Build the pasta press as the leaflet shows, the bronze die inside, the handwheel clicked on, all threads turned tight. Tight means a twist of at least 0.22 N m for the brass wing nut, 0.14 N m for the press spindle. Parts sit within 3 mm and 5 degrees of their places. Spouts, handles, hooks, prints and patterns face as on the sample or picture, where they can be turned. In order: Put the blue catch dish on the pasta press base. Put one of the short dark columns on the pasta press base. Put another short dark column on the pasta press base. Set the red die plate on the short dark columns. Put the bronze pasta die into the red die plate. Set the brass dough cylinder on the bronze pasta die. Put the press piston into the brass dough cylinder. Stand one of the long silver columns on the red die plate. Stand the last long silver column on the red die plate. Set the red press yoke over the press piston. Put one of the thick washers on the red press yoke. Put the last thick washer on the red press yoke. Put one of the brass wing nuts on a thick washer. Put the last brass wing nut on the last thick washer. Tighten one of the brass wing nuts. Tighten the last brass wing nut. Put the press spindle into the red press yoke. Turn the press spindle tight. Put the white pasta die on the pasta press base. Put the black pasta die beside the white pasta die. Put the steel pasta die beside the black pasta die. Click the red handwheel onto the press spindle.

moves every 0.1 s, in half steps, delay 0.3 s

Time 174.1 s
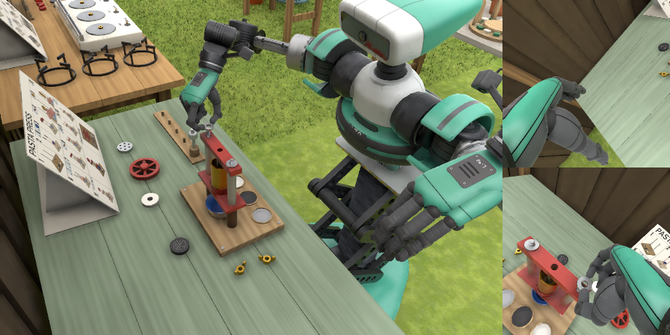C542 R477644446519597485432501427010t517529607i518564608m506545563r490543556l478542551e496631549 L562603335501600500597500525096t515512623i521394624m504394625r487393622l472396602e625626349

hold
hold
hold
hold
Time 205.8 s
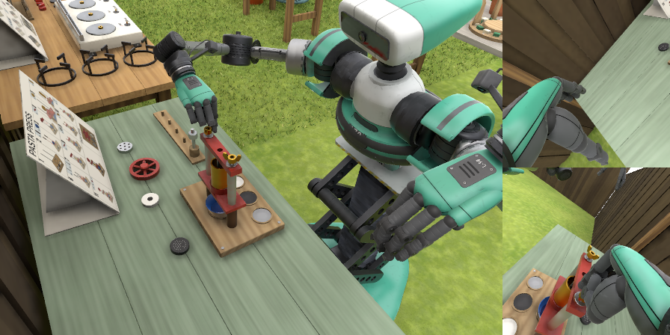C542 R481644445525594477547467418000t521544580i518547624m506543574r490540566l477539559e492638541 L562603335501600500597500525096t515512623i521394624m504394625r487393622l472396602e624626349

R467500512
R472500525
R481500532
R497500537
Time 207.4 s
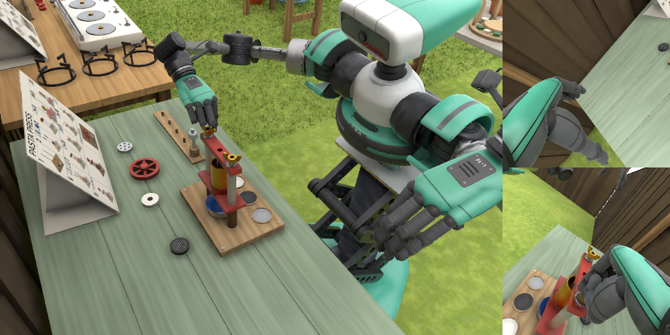C542 R481644445525594477547467418000t521544580i518544623m506543574r490540566l477539559e492638542 L562603335501600500597500525096t515512623i521394624m504394625r487393622l472396602e624627349

R466500514
R474500525
R486500534i500498499
R500500537
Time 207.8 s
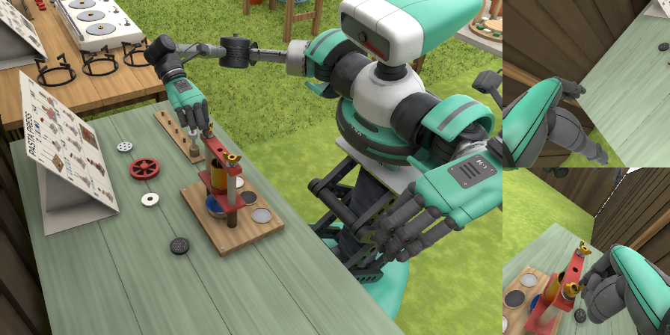C542 R475644442525594477548467418000t521544580i517551626m506543574r490540566l477539559e491638536 L562603335501600500597500525096t515512623i521394624m504394625r487393622l472396602e624627349

R512500535i500496499
R527500527
R538500516i500499500
R538500499
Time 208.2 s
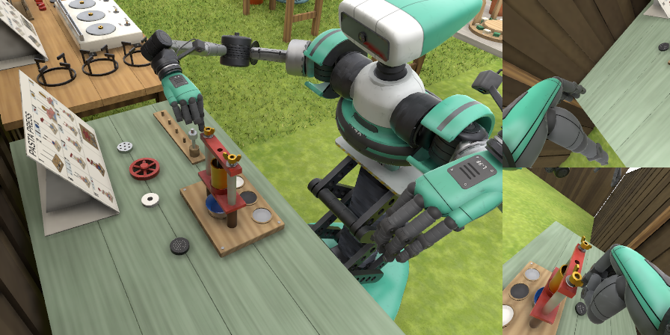C542 R472644448524594476547467418000t521544580i517550625m506543574r490540566l477539559e491638539 L562603335501600500597500525096t515512623i521394624m504394625r487393622l472396602e624627349

R535500488e501496504
R526500475e497494494
R516498468
R500500463
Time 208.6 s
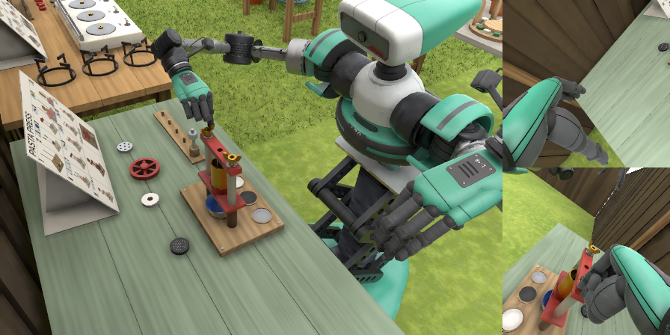C542 R479645450524594477547467418000t521544580i517546624m506543574r490540566l477539559e493639544 L562603335501600500597500525096t515512623i521394624m504394625r487393622l472396602e624627349

R488500465
R475500474i499505502
R469500486i499505502
R476500493
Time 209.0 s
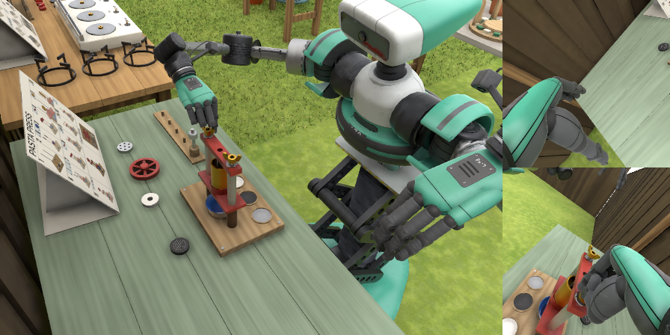C542 R481645444525594477547467418000t521544580i518545623m506543574r490540566l477539559e492638541 L562603335501600500597500525096t515512623i521394624m504394625r487393622l472396602e624627349

hold
R499500501
Ri500501500
hold
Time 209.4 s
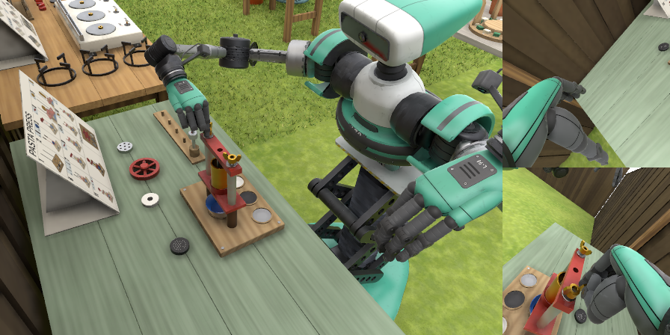C542 R476645441525594477547467418000t521544580i517551625m506543574r490540566l477539559e491638536 L562603335501600500597500525096t515512623i521394624m504394625r487393622l472396602e624627349

Ri500497499
hold
R499500501
Ri501497499
hold
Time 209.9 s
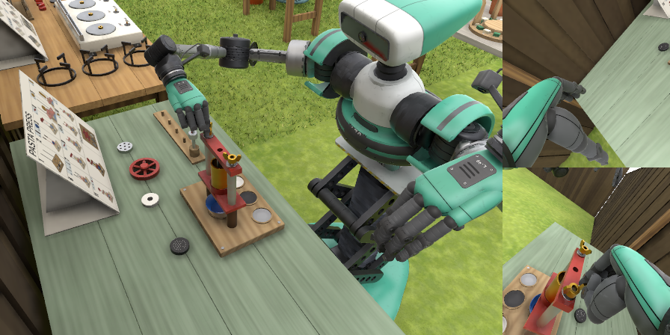C542 R476645442525594477547467418000t521544580i517551625m506543574r490540566l477539559e491638536 L562603335501600500597500525096t515512623i521394624m504394625r487393622l472396602e624627349

Ri501496499
Ri500496499
hold
R491500506
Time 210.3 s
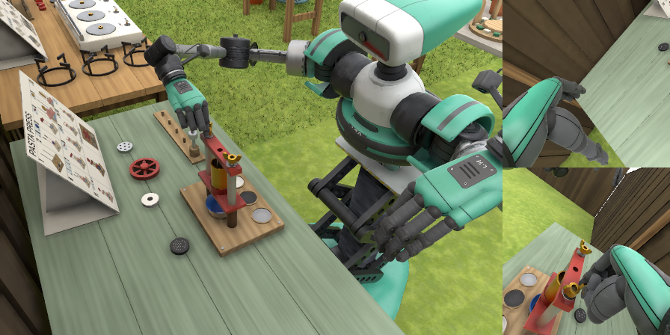C542 R476645442525594477547467418000t521544580i517550625m506543574r490540566l477539559e491638536 L562603335501600500597500525096t515512623i521394624m504394625r487393622l472396602e624627349

R480500514i501496499
R476500524
R483500531i501496498
R495498535i500495498
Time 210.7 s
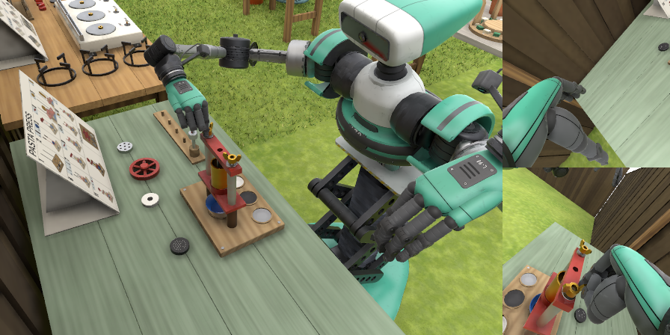C542 R475645442525594477548467418000t521544580i517549625m506543574r490540566l477539559e491638536 L562603335500600500597500525096t515512623i521394624m504394625r487393622l472396602e624627349

R510498535
R521498530i501494498
R532500519
R535500505i501496498e508494523
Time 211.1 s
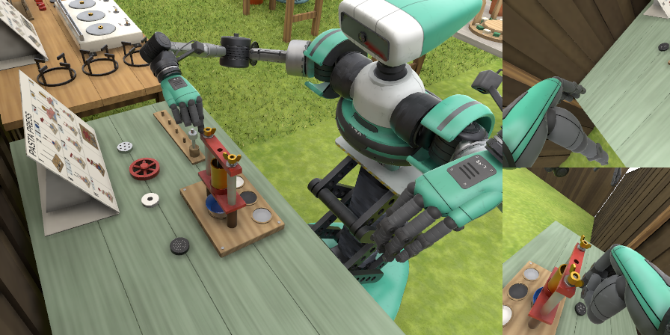C542 R472645447525594476547467418000t521544580i517549625m506543574r490540566l477539559e491638538 L562603335501600500597500525096t515512623i521394624m504394625r487393622l472396602e624627349

R535500490i500498499
R528498478i500501500
R520500469i499503502
R505500465i499505502
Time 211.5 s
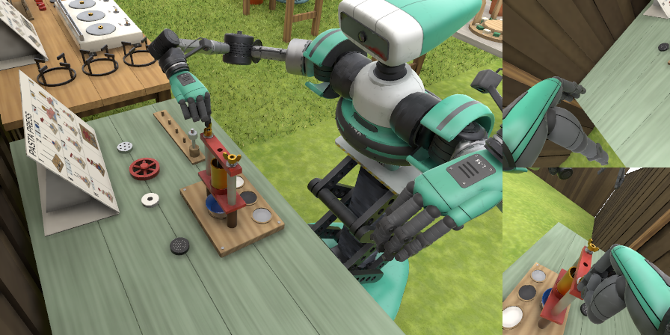C542 R477645451525594477547467418000t521544580i518542622m506543574r490540566l477539559e493638544 L561603335501600500597500525096t515512623i521394624m504394625r487393622l472396602e624627349

R492500466i499506503
R478500472i498507503
R465500481
R462500495i499506501
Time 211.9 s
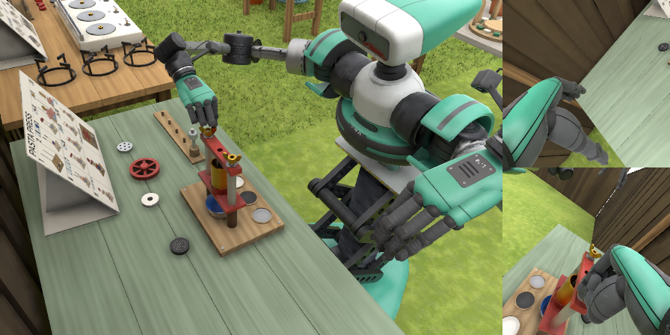C542 R481645446525594477548467418000t521544580i519540621m506543574r490540566l477539559e493638542 L562603335501600500597500525096t515512623i521394624m504394625r487393622l472396602e624627349

R463500511
R472500522
R481500532i499503500
R497500537
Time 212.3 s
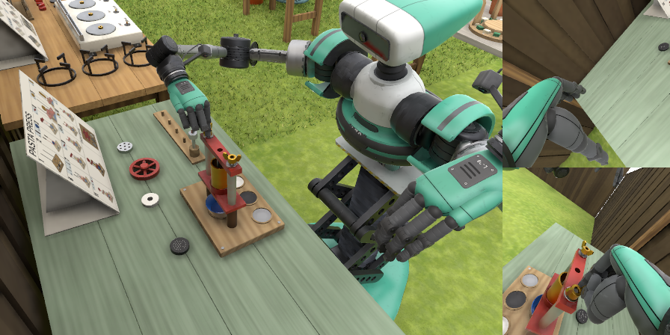C542 R476645442525594477547467418000t521544580i517548625m506543574r490540566l477539559e491638536 L562603335501600500597500525096t515512623i521394624m504394625r487393622l472396602e624627349

R511500537
R522500528
R535500519
R538498502i500501500e507496518
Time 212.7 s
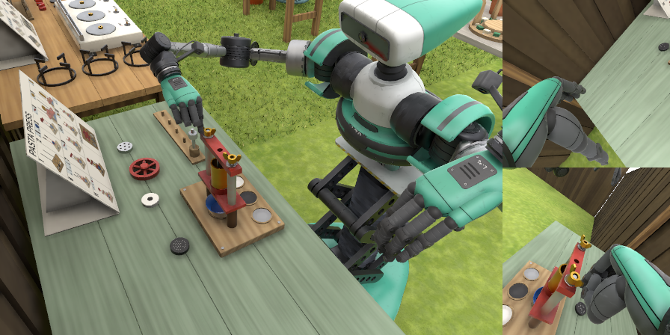C542 R472645447525594476547467418000t521544580i517550625m506543574r490540566l477539559e491638539 L562603335501600500597500525096t515512623i521394624m504394625r487393622l472396602e624627349

R537498489e503494509
R527498476
R517500469i499503501
R507500468500508500500
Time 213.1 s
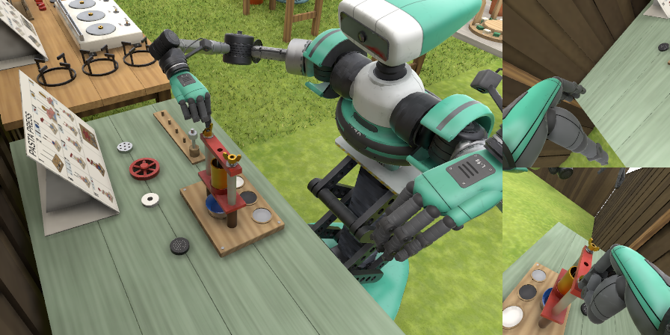C542 R477646451524594477547467418000t521544580i517547624m506543574r490540566l477539559e494639545 L561603335501600500597500525096t515512623i521394624m504394625r487393622l472396602e624626349

R502500476500524500500
R499500487500538500500
R496500493500542500500i499505502
R493500493499542501500i499506502
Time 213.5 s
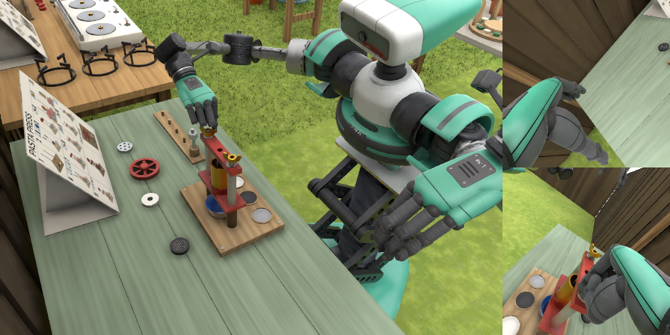C542 R481645446524594477546467417000t521543580i518544623m506543574r490540566l477539559e493638543 L562603335501600500597500525096t515512623i521394624m504394625r487393622l472396602e624627349

R492500491499542501500i499507502
R489500491500544500500i498509503
R487500493500544500500i498508503
R486500494499542501500i498510503
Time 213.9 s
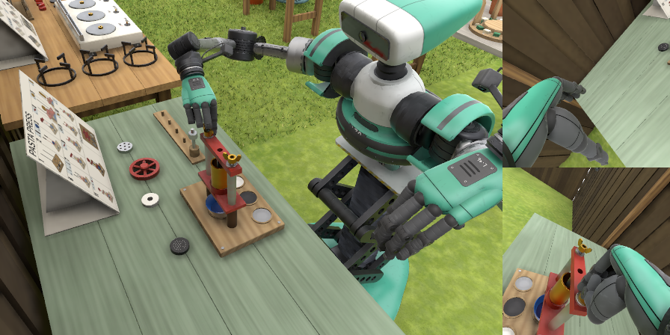C542 R481645444517594471523468408000t521544580i518543623m506543574r490540566l477539559e496638550 L562603335500600500597500525096t515512623i521394624m504394625r487393622l472396602e624626349

R484500496499542501500i498511504e515482524
R482500496500544500500i498512504
R480498497500544500500i497514504
R479498498499536501500i497516505
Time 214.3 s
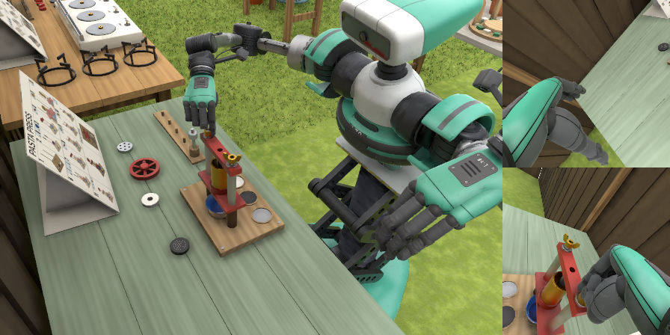C542 R480646443508594467496468405000t521544580i518542623m506543574r490540566l477539559e499636556 L562603335500600500597500525096t515512623i521394624m504394625r487393622l472396602e624627349

Ri497515504
hold
Ri497516505
Ri496520505
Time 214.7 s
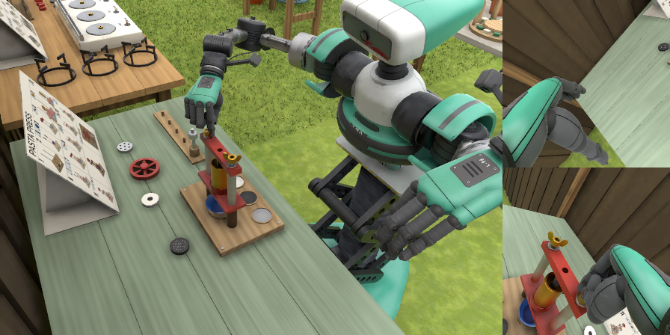C542 R479646442499594466470468410000t521543580i518542622m506543574r490540566l477539559e502633559 L563603335500600500597500525096t515512623i521394624m504394625r487393622l472396602e625626349

R480498500499504501500
R479498501500512500500i496519505
R477498500501522501500i496519505
R475498500500526503500i496519505
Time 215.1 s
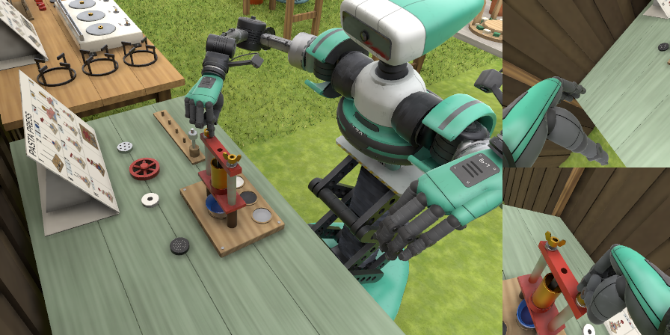C542 R479646442499594466469467411000t521543581i518542622m506543574r490540566l477539559e502633559 L562603335500600500597500525096t515512623i521394624m504394625r487393622l472396602e625626349

R475498500499526501500i496520505
R475498500499518501500i495522506
Ri495523506
Ri495524506
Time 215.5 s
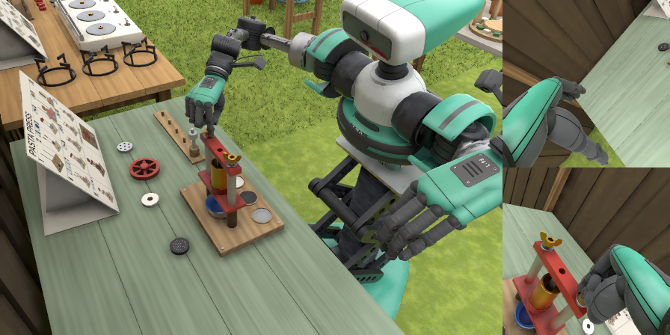C542 R479646442495594467459468415000t521543581i518542622m506543574r490540566l477539559e502633559 L563603335500600500597500525096t515512623i521394624m504394625r487393622l472396602e625626349

Ri495527507
Ri494528507
R486500506i494529507
R504500510i494529507
